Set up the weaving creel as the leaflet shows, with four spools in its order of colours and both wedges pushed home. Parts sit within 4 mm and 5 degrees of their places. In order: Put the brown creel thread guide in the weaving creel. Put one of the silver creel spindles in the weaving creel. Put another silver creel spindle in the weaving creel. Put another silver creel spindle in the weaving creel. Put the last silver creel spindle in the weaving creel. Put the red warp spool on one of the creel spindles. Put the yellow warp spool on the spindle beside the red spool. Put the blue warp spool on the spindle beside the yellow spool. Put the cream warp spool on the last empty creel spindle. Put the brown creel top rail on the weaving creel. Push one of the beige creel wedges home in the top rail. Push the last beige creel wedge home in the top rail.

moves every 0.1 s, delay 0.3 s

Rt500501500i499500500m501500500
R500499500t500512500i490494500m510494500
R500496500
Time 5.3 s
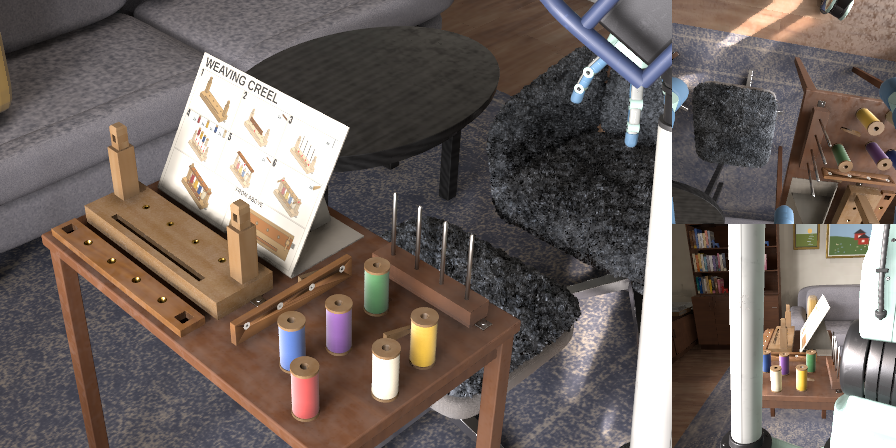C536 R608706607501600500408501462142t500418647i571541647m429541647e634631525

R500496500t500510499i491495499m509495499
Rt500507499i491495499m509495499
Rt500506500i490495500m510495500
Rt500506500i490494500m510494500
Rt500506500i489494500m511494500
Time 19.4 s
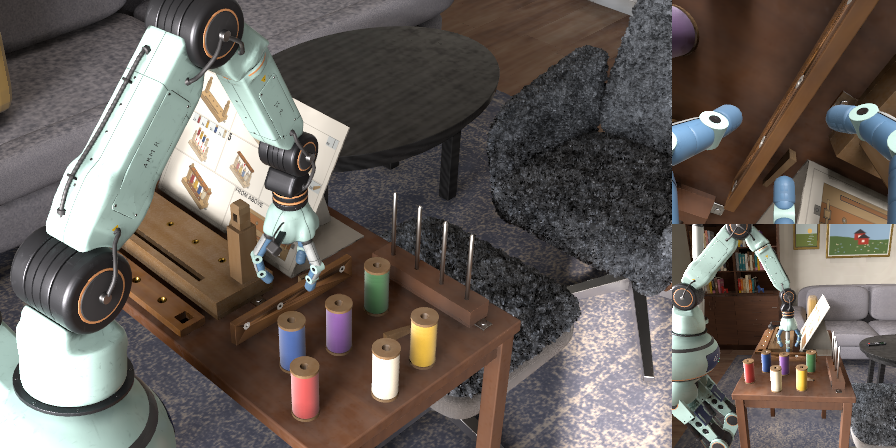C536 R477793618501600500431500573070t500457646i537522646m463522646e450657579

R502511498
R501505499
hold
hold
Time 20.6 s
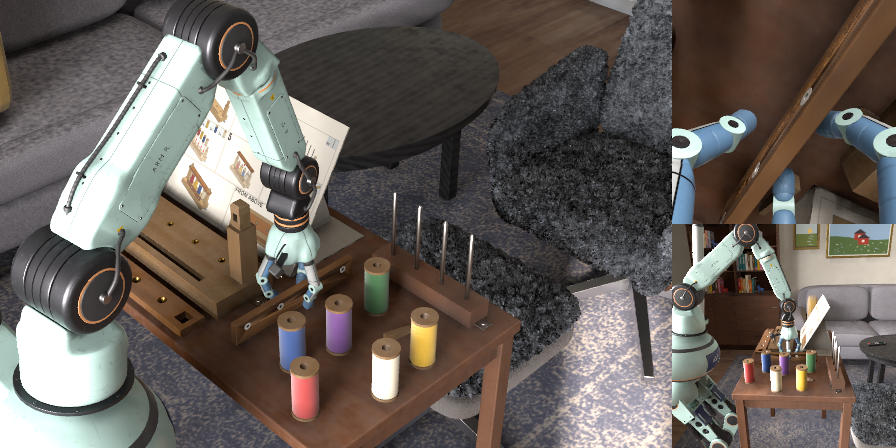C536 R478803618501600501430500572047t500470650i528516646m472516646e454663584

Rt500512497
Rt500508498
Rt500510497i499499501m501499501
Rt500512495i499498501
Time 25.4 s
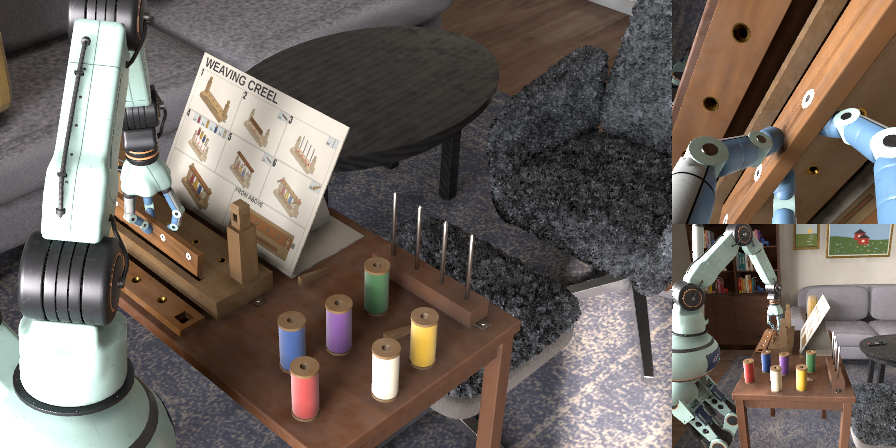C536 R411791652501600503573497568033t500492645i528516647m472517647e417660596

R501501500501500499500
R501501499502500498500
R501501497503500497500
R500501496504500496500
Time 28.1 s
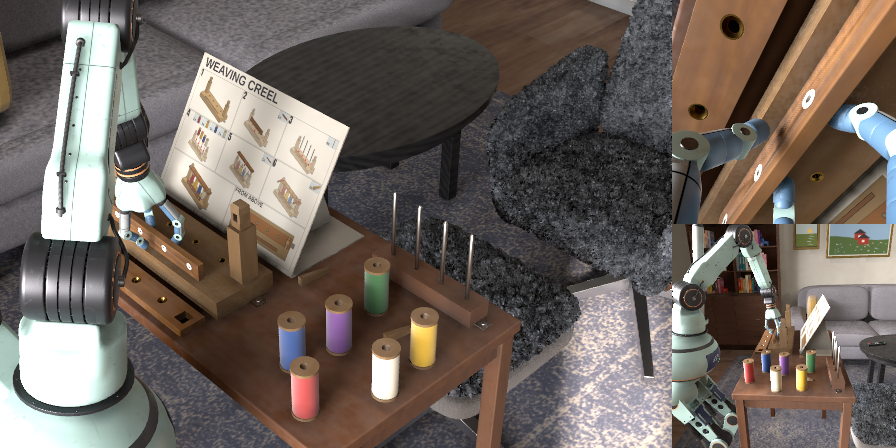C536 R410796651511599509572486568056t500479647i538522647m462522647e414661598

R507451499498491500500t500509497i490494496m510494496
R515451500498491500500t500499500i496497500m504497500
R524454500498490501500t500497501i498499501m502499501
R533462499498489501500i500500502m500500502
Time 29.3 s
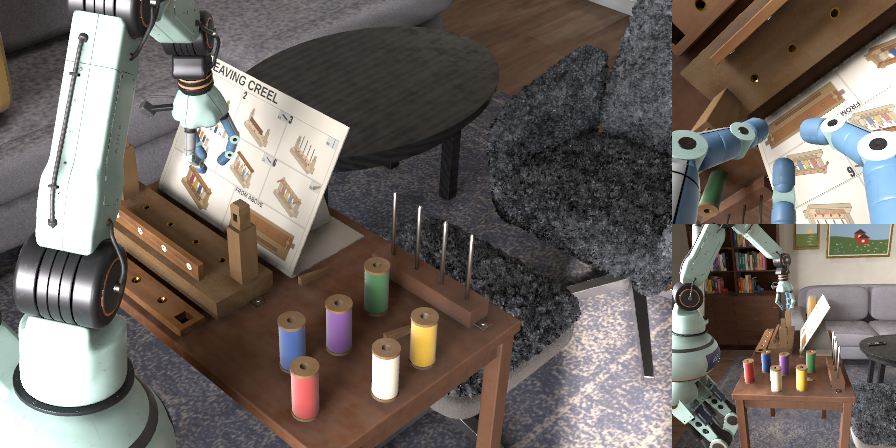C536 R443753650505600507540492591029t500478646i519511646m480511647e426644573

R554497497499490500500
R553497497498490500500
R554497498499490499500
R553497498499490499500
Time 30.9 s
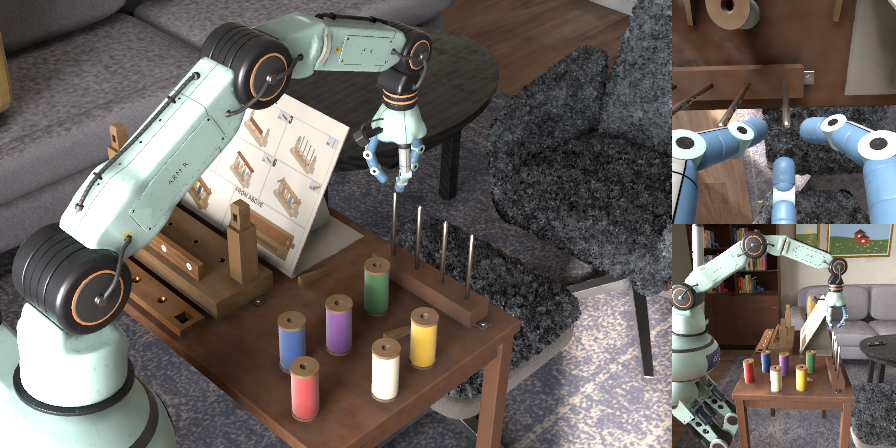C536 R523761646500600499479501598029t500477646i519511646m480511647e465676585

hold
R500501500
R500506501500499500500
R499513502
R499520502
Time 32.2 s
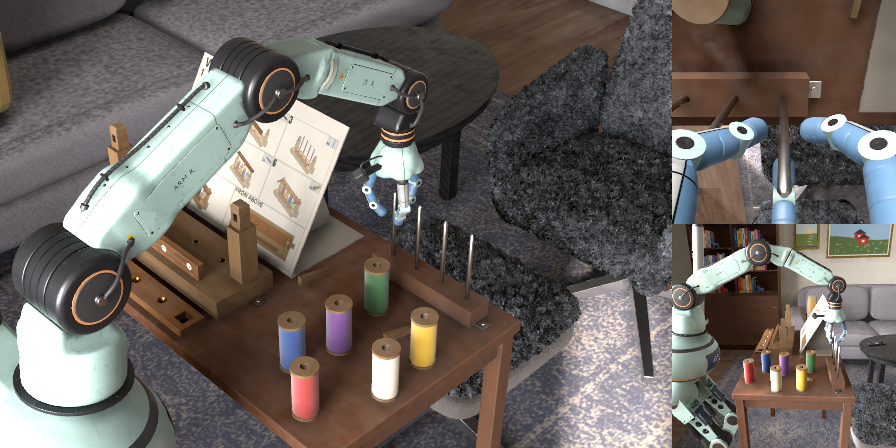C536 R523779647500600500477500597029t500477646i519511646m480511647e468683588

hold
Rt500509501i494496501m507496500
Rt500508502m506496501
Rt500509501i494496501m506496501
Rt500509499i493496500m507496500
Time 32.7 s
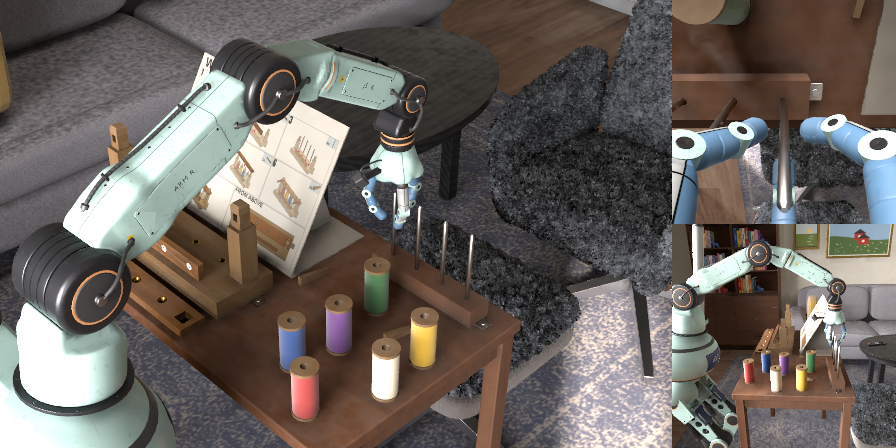C536 R523781647500600500477500597029t500477646i519511646m480511647e468683588

Ri492496499m508496499
Rt500504499i494497499
Ri495498499
Ri493497498m506497497
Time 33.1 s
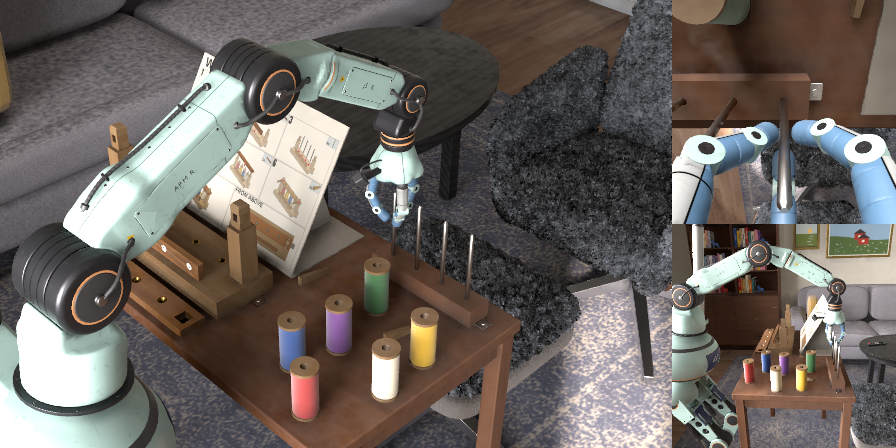C536 R523781647500600500477500597012t500488648i513507648m487507648e468683588

Rt500502499i491496496m509496495
Rt500503499i489495495m511495494
Rt500504498i487495493m512495493
Rt500505498i486496492m514495492
Rt500506497m515496492
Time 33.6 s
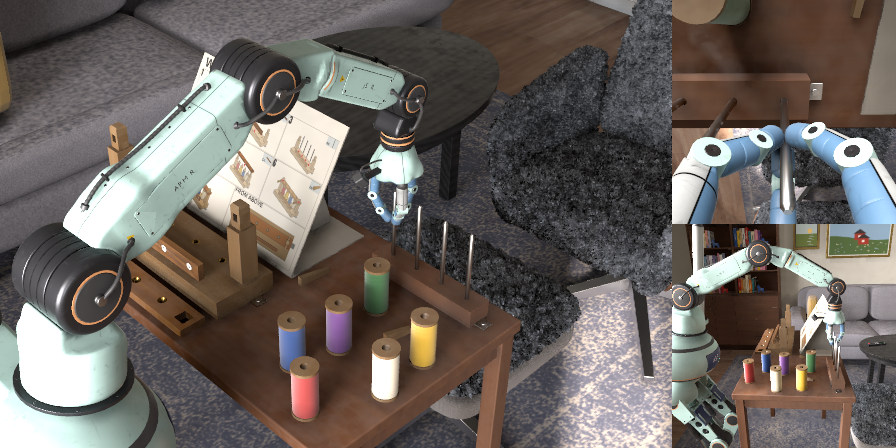C536 R523781647500600500477500597004t500491647i509504648m491504648e468683588

R500498500
R500492500
R500485500
R500478500
R499473500
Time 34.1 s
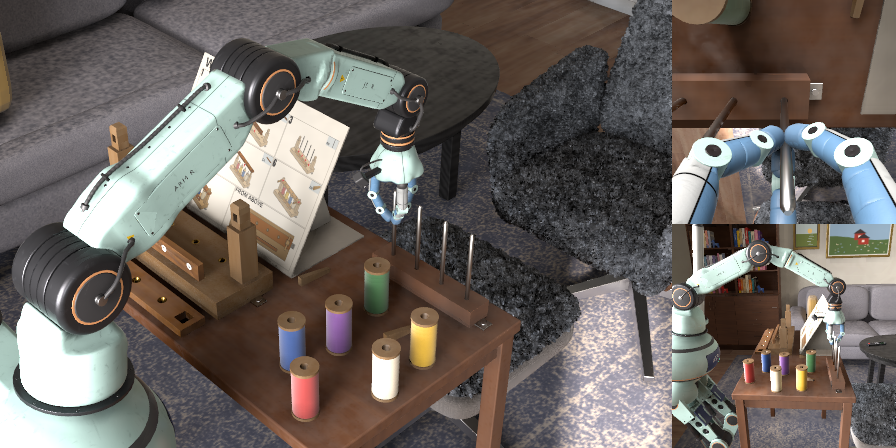C536 R523780647500600500477500597003t500492647i509504647m491505647e468683588

R496466499500499500500
R491461497500497500500
R479462492500497500500
R467466488500497500500
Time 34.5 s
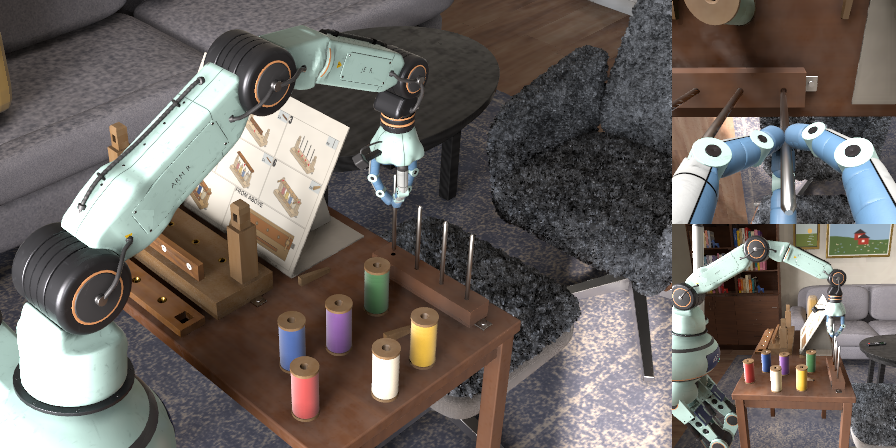C536 R522771647501600500477500597003t500492647i509504647m491505647e466679587

R458479485500496501500
R452491483500496501500
R448497484499497500500
R448498488499497500500
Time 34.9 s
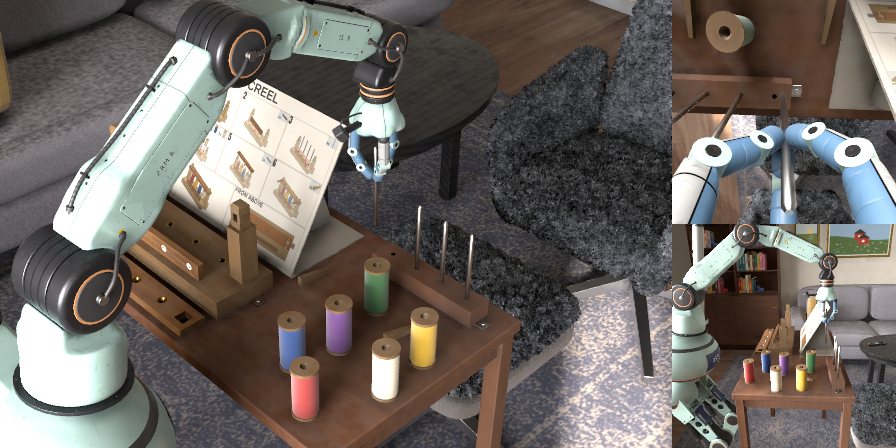C536 R511754642501600501472500596003t500492647i509504647m491505647e458665581

R446499494
R446500501500498501500
R447500509500496501500
R449500516499496501500
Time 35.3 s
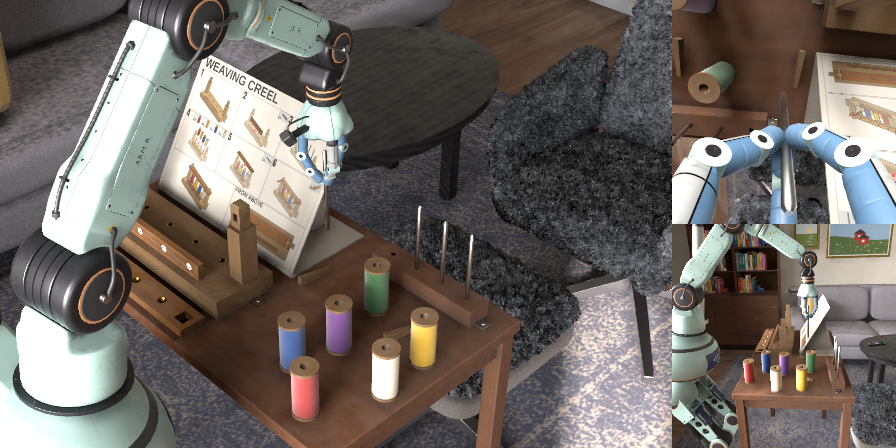C536 R489753636502600501467500595003t500492647i509504647m491505647e445651573

R452500523499497501500
R453500528500497501500
R455500530500497501500
R455500531500497501500
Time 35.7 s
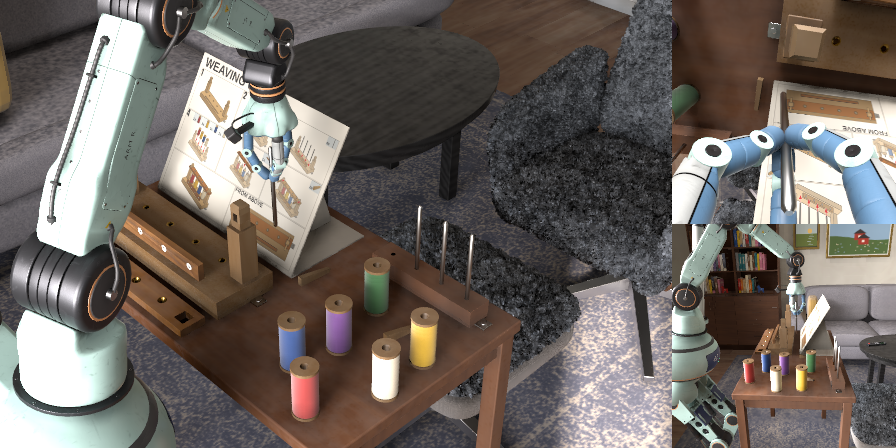C536 R466753641501600500463500593003t500492647i509504647m491505647e436646572

R456500531500497501500
R455500532501497501500
R456501531501497501500
R457501530500497501500
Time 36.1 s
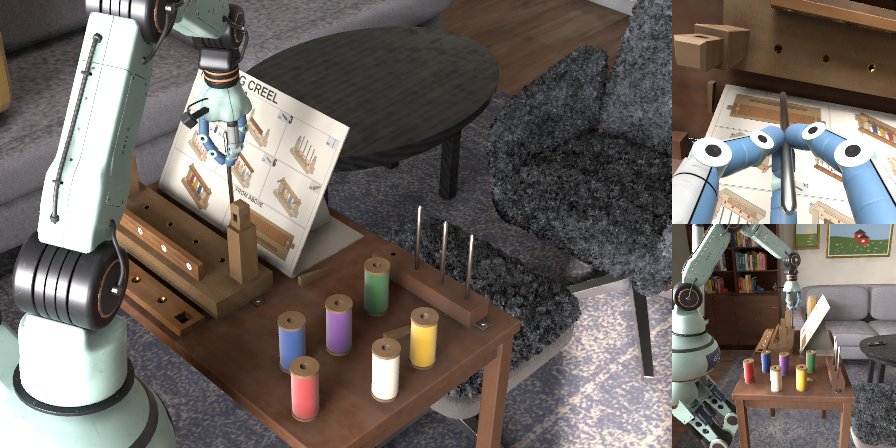C536 R445753654501600500459501591003t500492647i509504647m491505647e430648578

R456500531500497500500
R457501531501497500500
R457507530501496501500
R461515527500496501500
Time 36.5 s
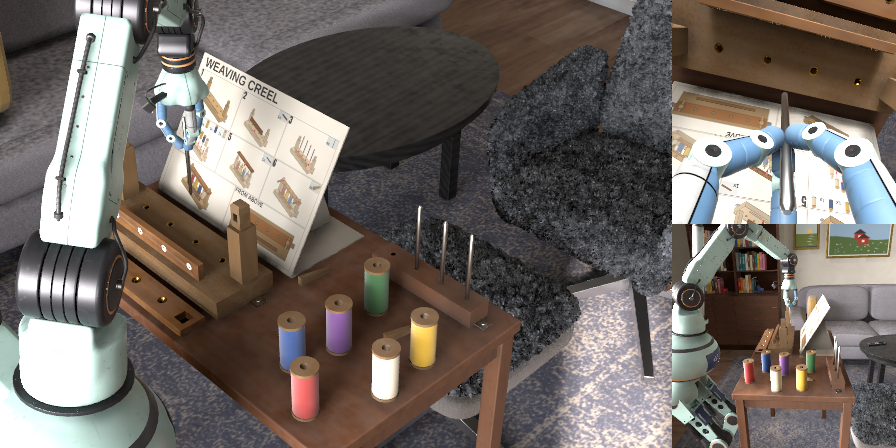C536 R426753667501600500455501589003t500492647i509504647m491505647e423653588

R472527520500497500500
R484535511501497500500
R494529504
R498520501
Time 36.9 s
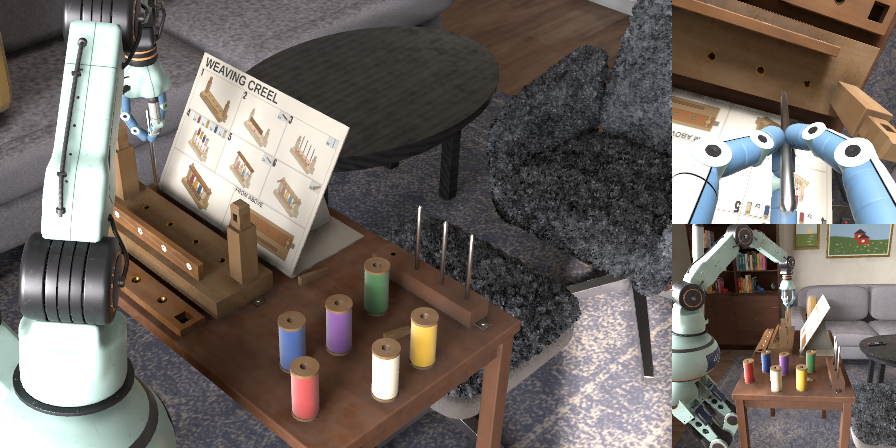C536 R408758680501600500450501587003t500492647i509504647m491505647e415661598

R500510500
hold
hold
hold
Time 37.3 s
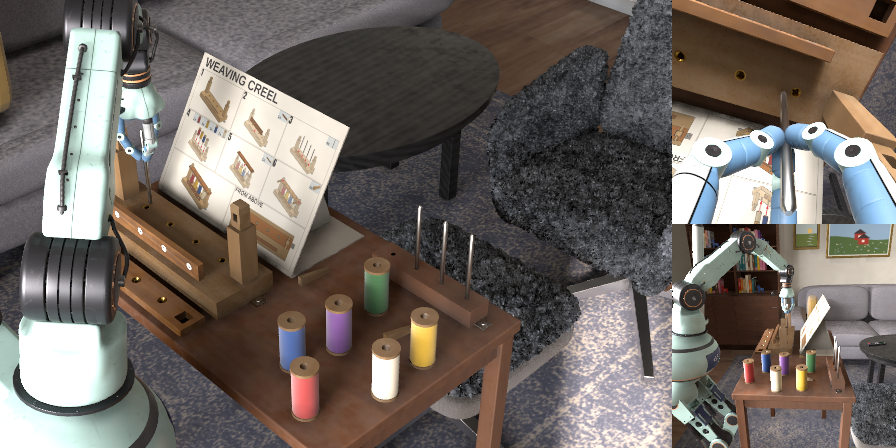C536 R405769681501600500448500586003t500492647i509504647m491505647e412668604

R497502503
R493504506
R492506506
R493506505
R496506503
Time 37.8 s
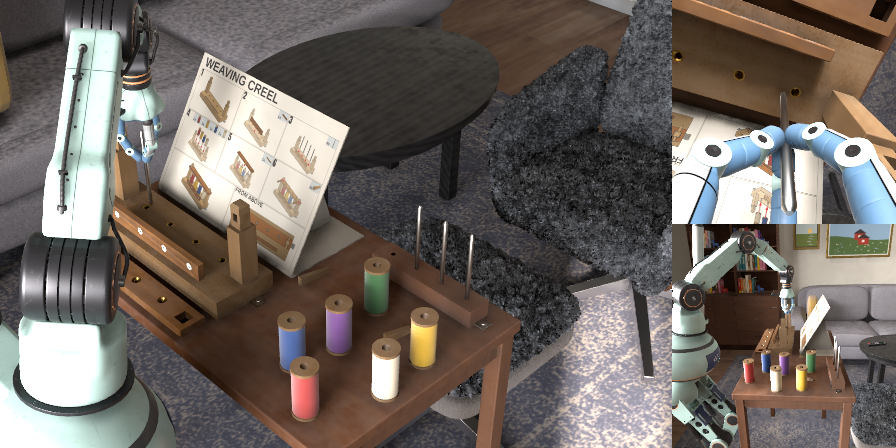C536 R404769682501600501448500586003t500492647i509504647m491505647e412669604

R499506501
R500507500
R500506500
hold
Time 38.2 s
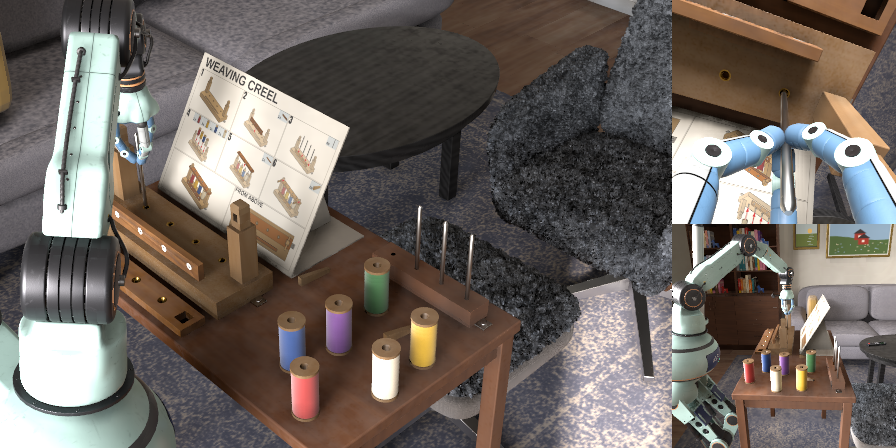C536 R402772684501600500448500586003t500492647i509504647m491505647e411672606

hold
R500500500
hold
hold
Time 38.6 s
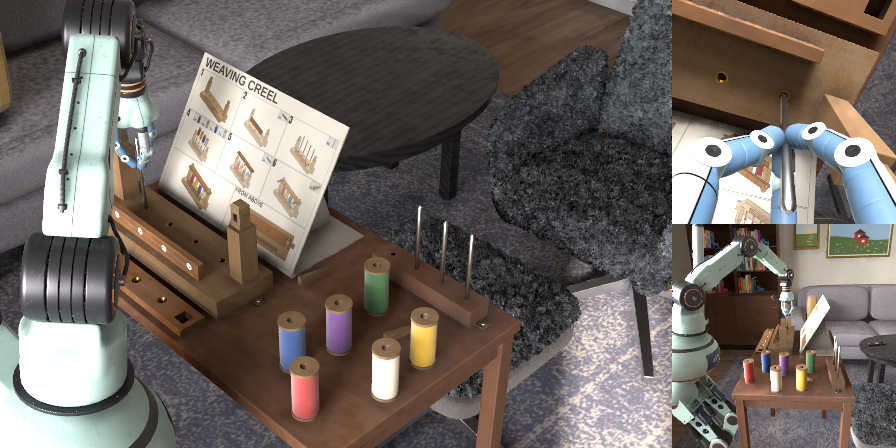C536 R402775684501600501448500586003t500492647i509504647m491505647e411673607

R501503501
R502506501
R502508500
R501510500
R500510500
R500508500
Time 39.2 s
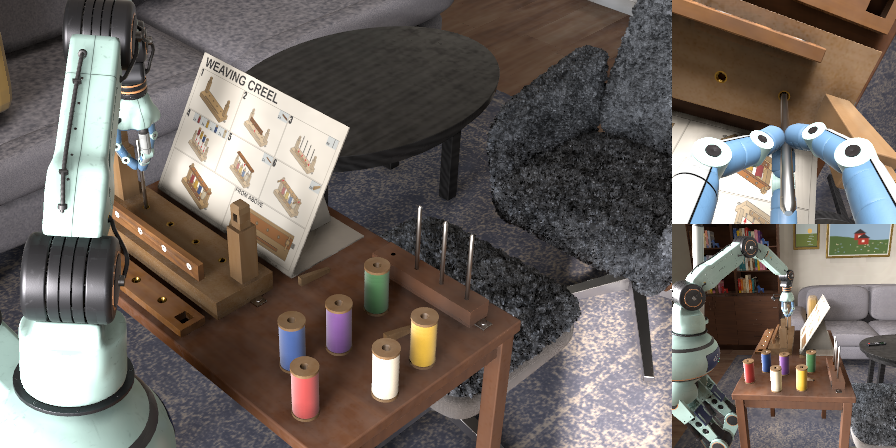C536 R402776684501600501448500586003t500492647i509504647m491505647e411673607

R500504500
hold
R500501500
hold
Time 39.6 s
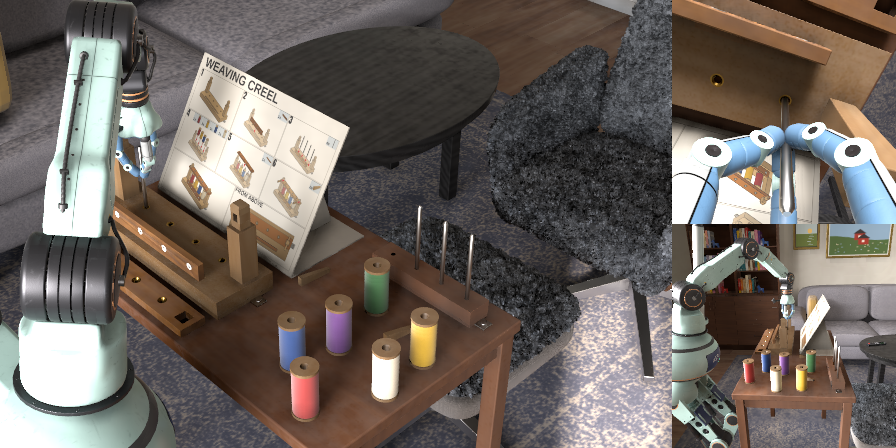C536 R402780684500600500448500586003t500492647i509504647m491505647e411675609

Rt500501500i499500499m502499499
Rt500501500i499500500m501500500
Rt500499500i501500500m499500500
Rt500497500i502501500m498501500
Rt500495499i503502499m496502499
Rt500485500i513508499m487508499
Rt500487500i511507499m489507499
Ri508505500m493505500
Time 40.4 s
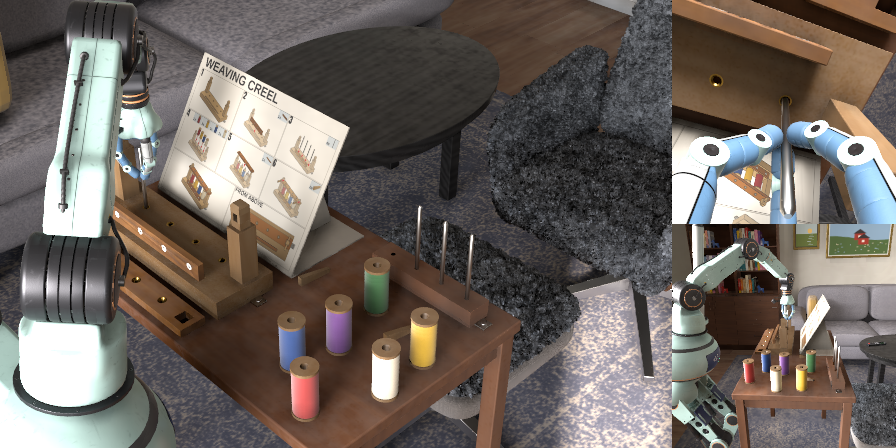C536 R402780684500600501448500586007t500490647i511505648m489505648e411675609

Ri502502500
hold
hold
hold
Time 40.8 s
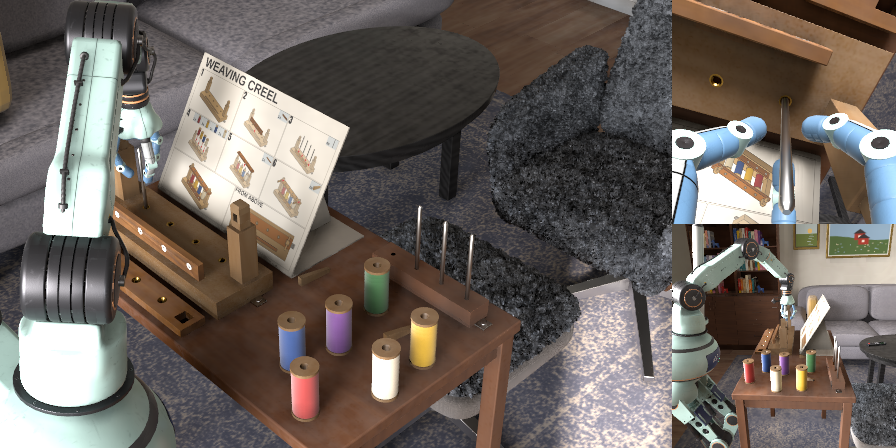C536 R402781684501600501448500586032t500476647i521512647m479512647e411676609

R500499500
R500492500
R500483500
R500472500
R500463499
R503458498
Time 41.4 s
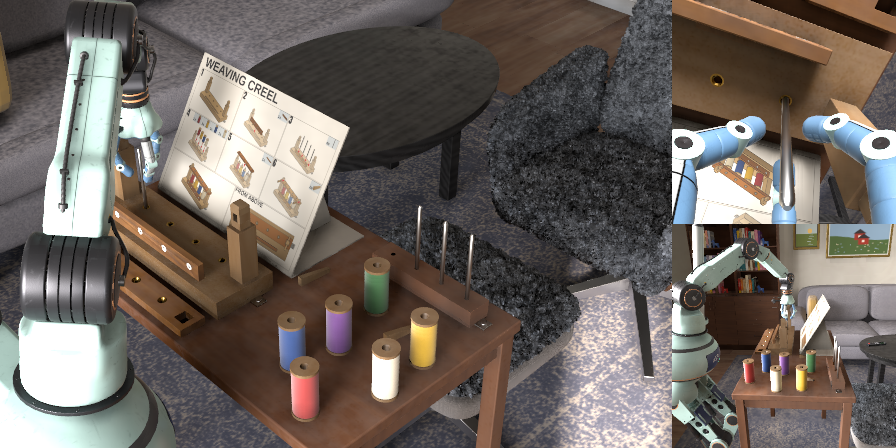C536 R402779684501600500448500586033t500476647i521512647m479512647e411675608

R510457494499501501500
R525469486499503501500
R539483479500504500500
R546494475500504500500
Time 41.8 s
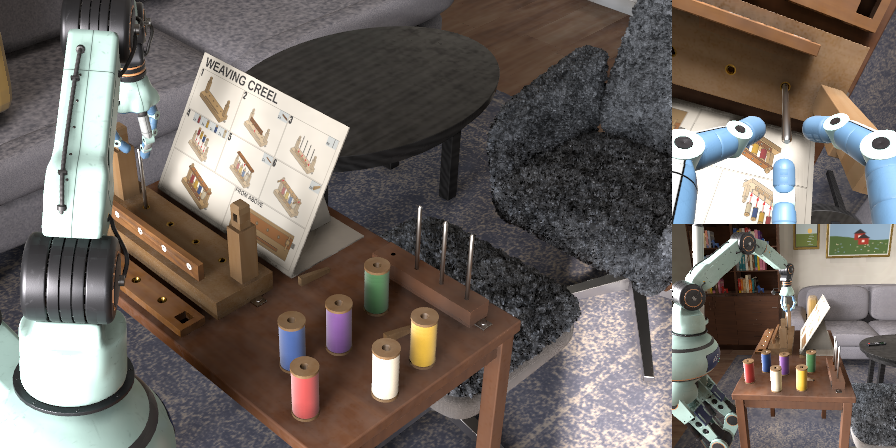C536 R403764684501600501448500586033t500476647i521512647m479512647e411668604

R547499473500504500500
R547501474499503499500
R548501474499503499500
R547501474500503500500
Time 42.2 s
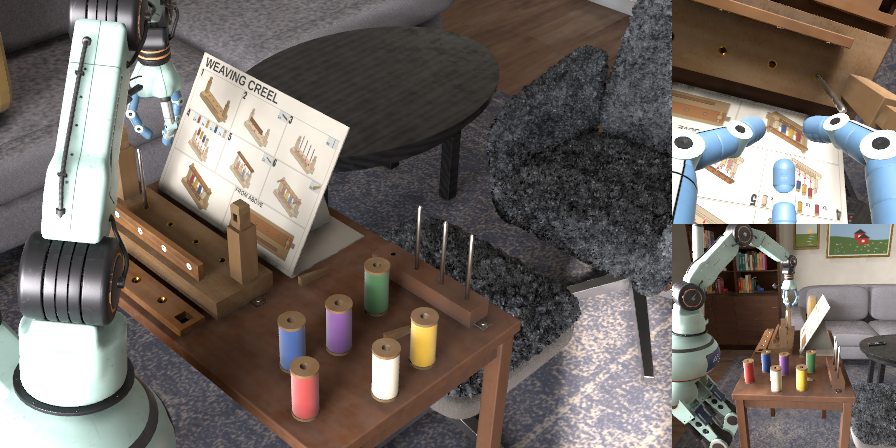C536 R418755676500600501453499588033t500476647i521512647m479512647e419659595

R546501474500503500500
R547501474499504499500
R547501474499503499500
R547501474500503499500
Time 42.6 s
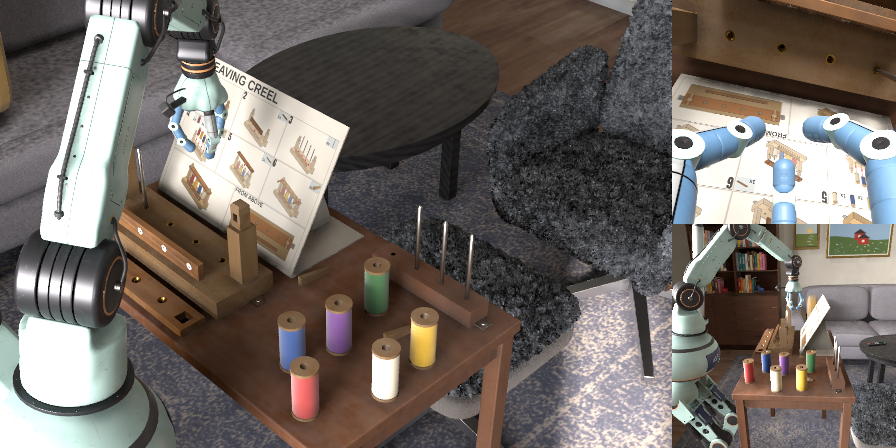C536 R439755665500600501457499590033t500476647i521512647m479512647e427654587

R547501474500503499500
R547501475500503500500
R547501476499504500500
R549501478499504499500
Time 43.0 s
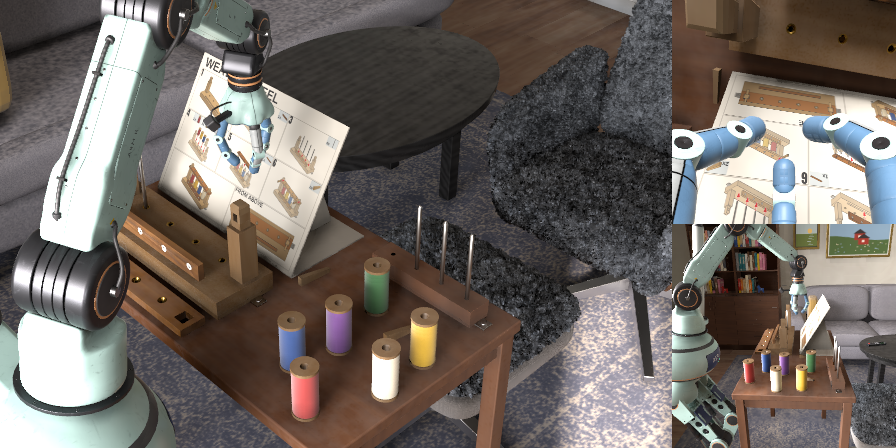C536 R460756653500600501461499592033t500476647i521512647m479512647e435651581

R550502481500504499500
R551502484500503499500
R552501488500503499500
R553501491500503499500
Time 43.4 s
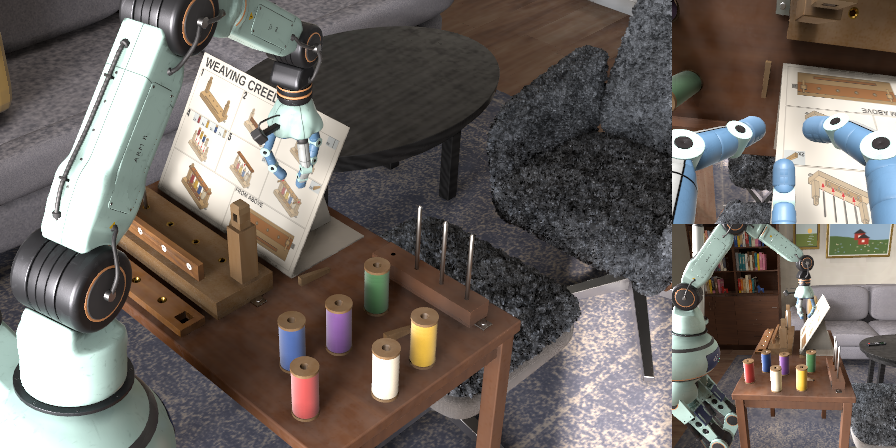C536 R481756643500600500466500594033t500476647i521512647m479512647e443652577

R553502494500503500500
R554501496500503500500
R552502497500503499500
R547506497500503499500
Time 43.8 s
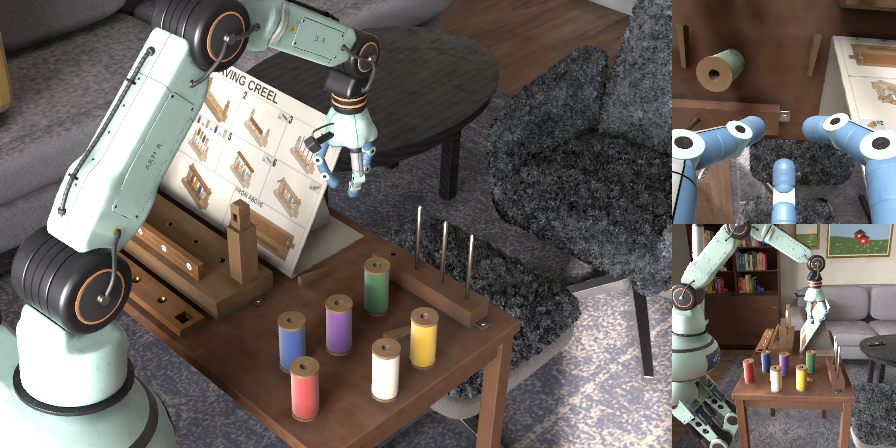C536 R504757637500600500471500596033t500476647i521512647m479512647e453657577

R538511498500503499500
R523515499
R509515500500501499500
R501509500
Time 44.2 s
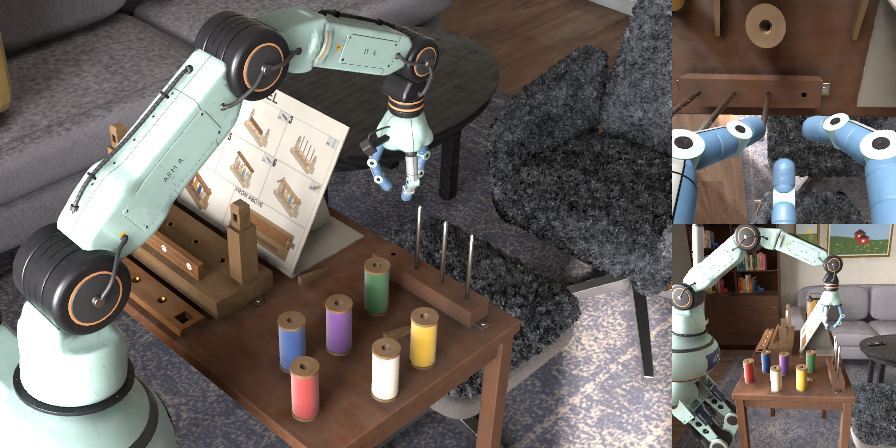C536 R527758636499600500475500597033t500476647i521512647m479512647e466670579

hold
hold
hold
R500507501
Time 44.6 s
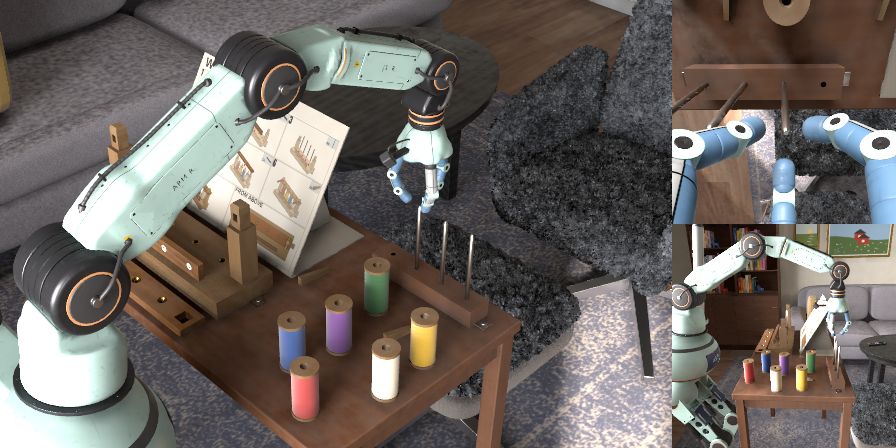C536 R533764635500600500477500597033t500476647i521512647m479512647e470677581

R499514501
R499522501
R500526501
R500526500
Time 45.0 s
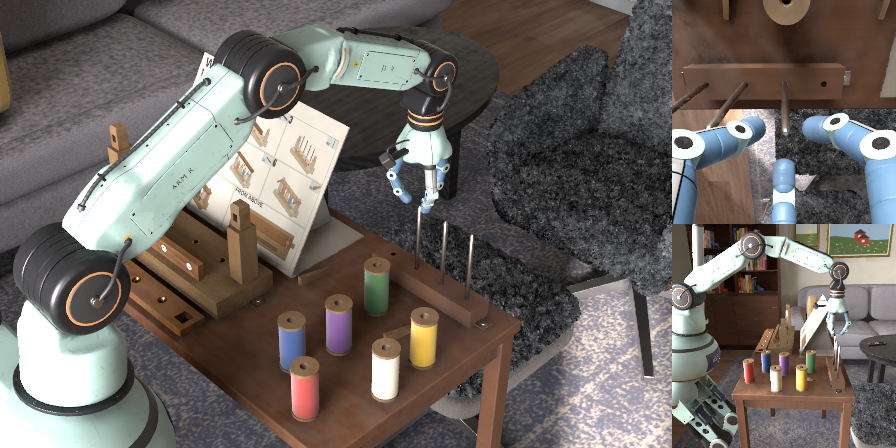C536 R533765635501600500477500597033t500476647i521512647m479512647e470677581

R500523500
R500517500
R500512500
hold
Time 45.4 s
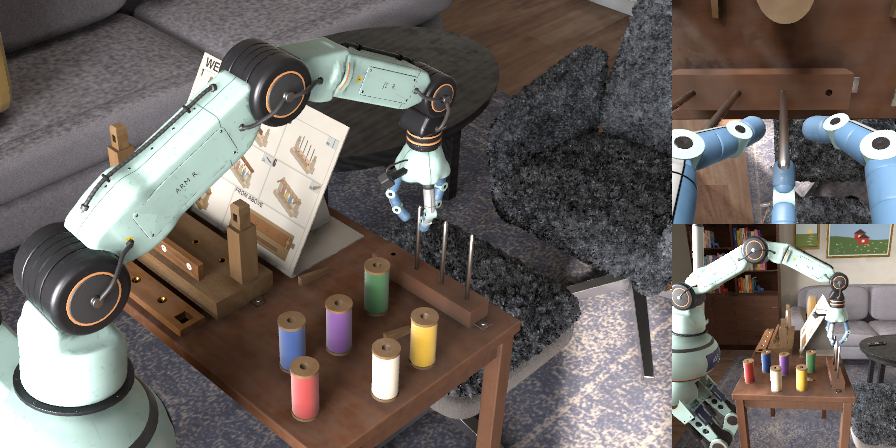C536 R533775636500600500477500597033t500476647i521512647m479512647e472681582

hold
R500500500
hold
Rt500510500i494496501m508496500
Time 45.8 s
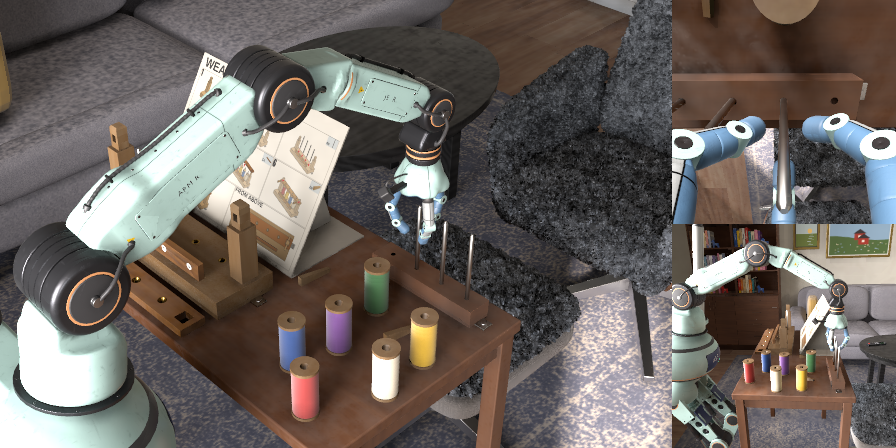C536 R533781636500600500477500597033t500476647i521512647m479512647e473683583

Rt500508502m506496501
Rt500509501i494496501m506496501
Rt500510499i493496500m506496500
Ri492496499m508496499
Ri492496499m507496499
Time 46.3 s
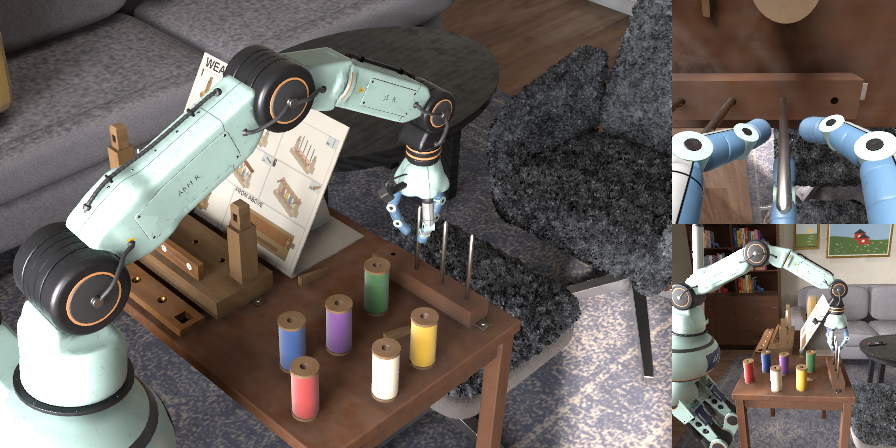C536 R533781636500600500477500597022t500482648i518510648m483510647e473683583

Rm505497499
Ri495497498m505497498
Ri492496497m508496497
Rt500502499i490495495m510495495
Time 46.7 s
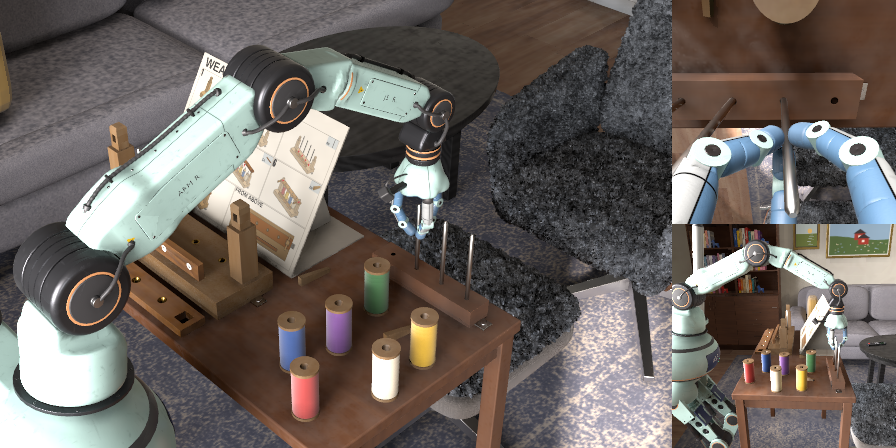C536 R533781636500600500477500597006t500492647i510506648m490506648e473683583

Rt500503499i488495494m513495494
Rt500504498i487496493m514496493
Rt500505497i486497493m515496492
R500499500
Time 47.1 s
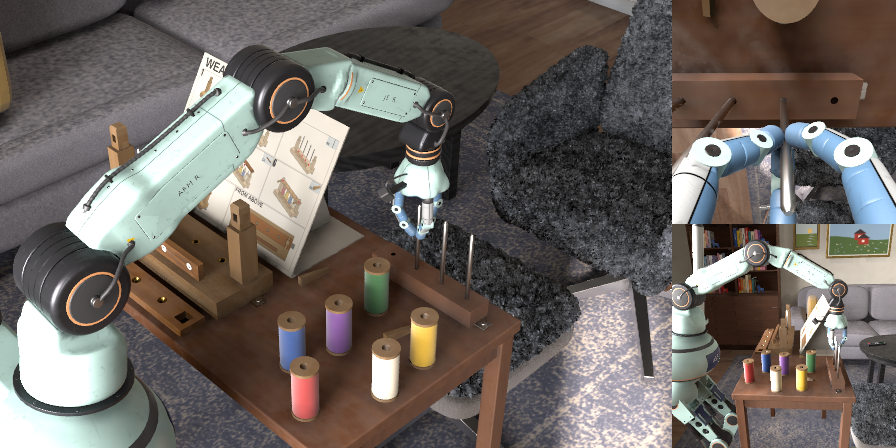C536 R533781636500600500477500597004t500491647i509504648m491504648e473683583

R500492500
R500484500
R500478500
R499473500
R496466499
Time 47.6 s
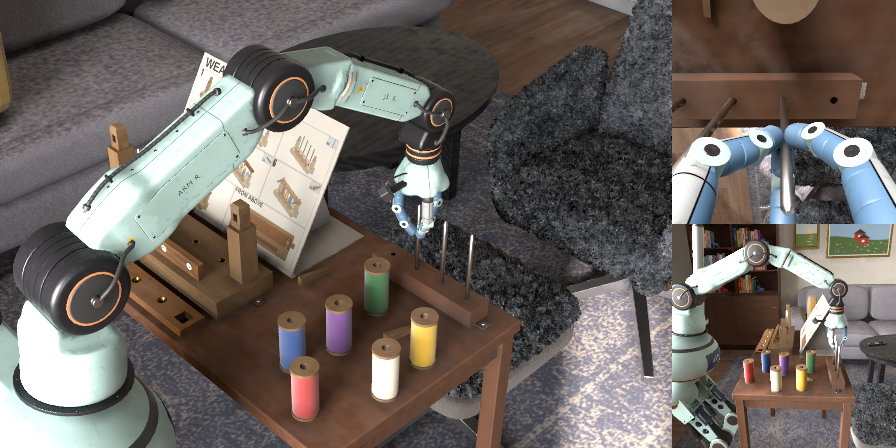C536 R533780636500600500477500597003t500491647i509504648m491504648e473683583

R490460499
R478461498
R465467497
R455479496
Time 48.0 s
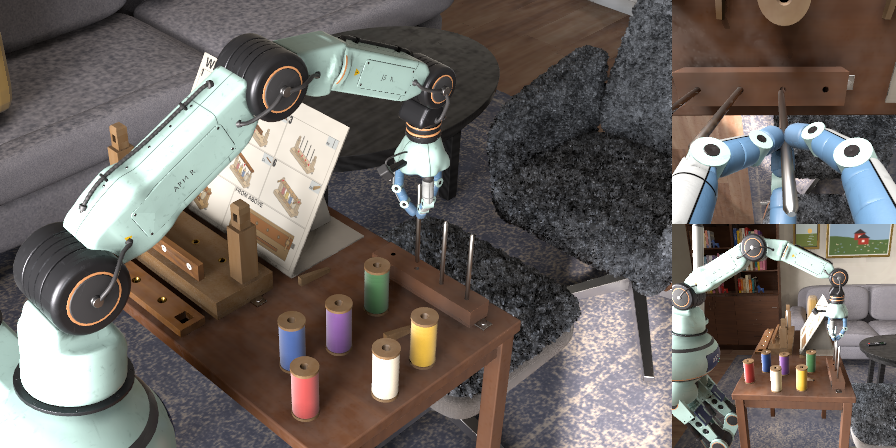C536 R532768636501600500477500597003t500491647i509504648m491504648e470677581

R448490496
R446497498
R446499501
R447500506
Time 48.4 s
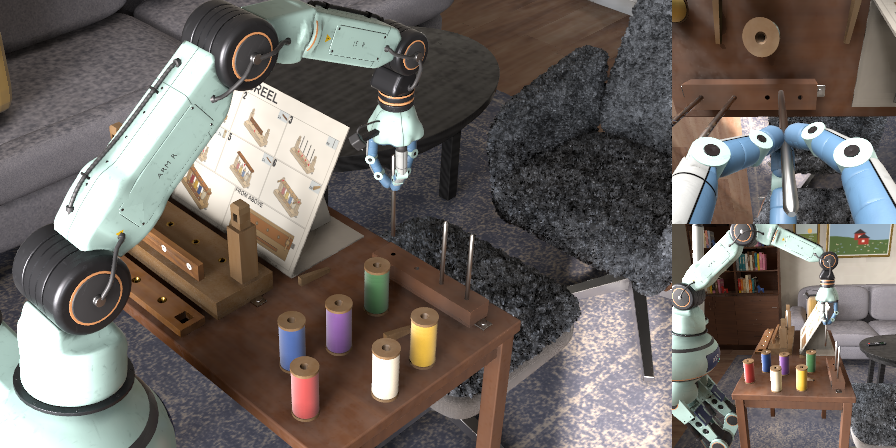C536 R518754634501600501477500597003t500491647i509504648m491504648e459662576

R448500511
R448500516
R449500519
R451500522
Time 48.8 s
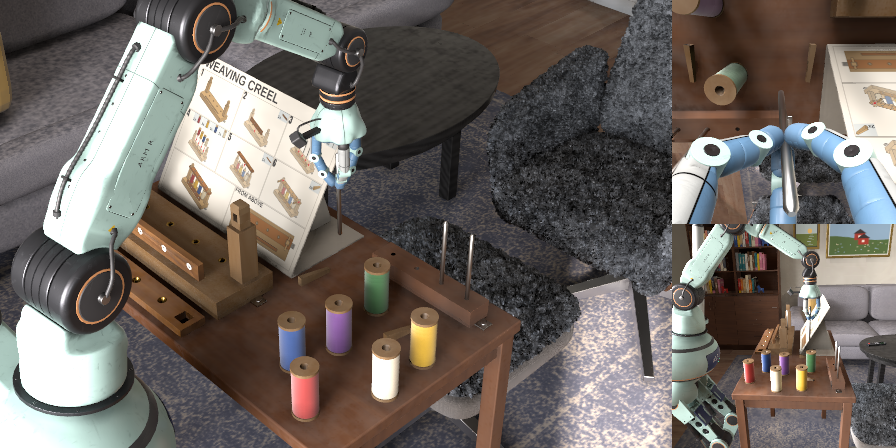C536 R497753634501600501477500597003t500491647i509504648m491504648e446651573

R452499523
R450499523
R451500523
R452500523
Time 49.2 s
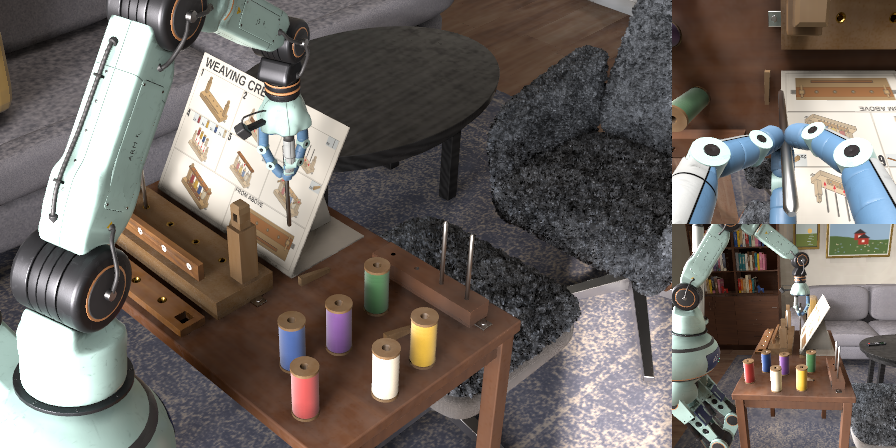C536 R472753642501600500477500597003t500491647i509504648m491504648e438648574

R451500523
R451500523
R451502523
R453507522
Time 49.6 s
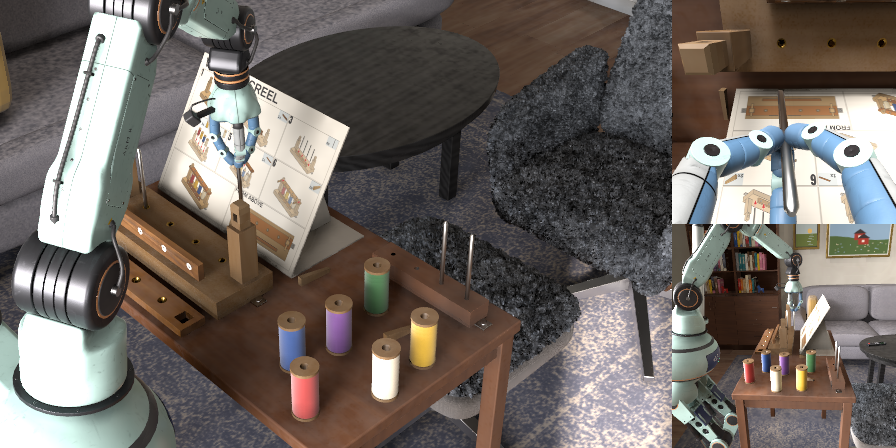C536 R450753652501600500477500597003t500491647i509504648m491504648e430648579

R457515520
R469527515
R483534509
R493529504
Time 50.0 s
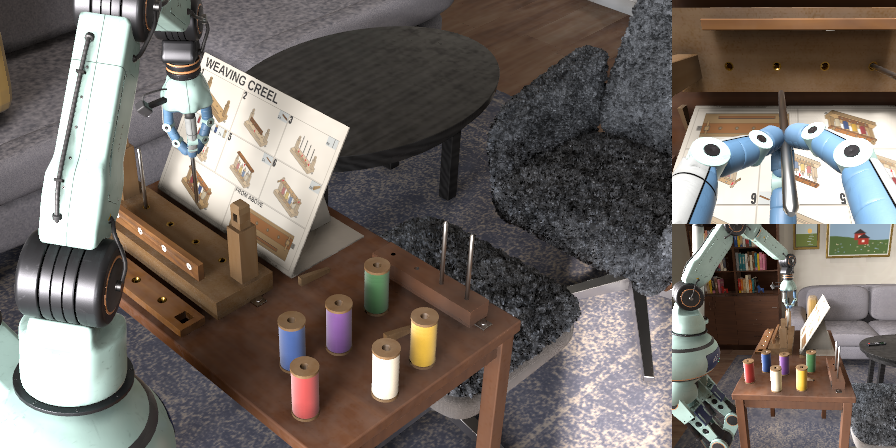C536 R428754662501600500477500597003t500491647i509504648m491504648e423651585

R498520501
R500510500
hold
hold
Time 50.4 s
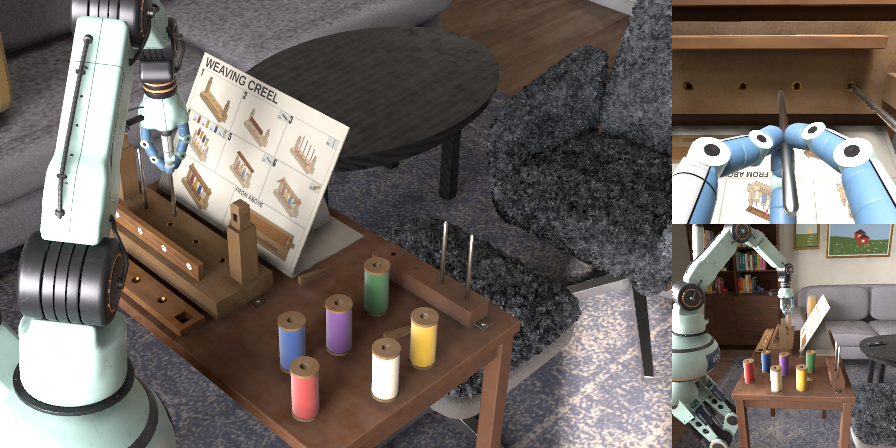C536 R419767667501600500477500597003t500491647i509504648m491504648e420657593

hold
R497502503
R493504507
R492505509500499500500
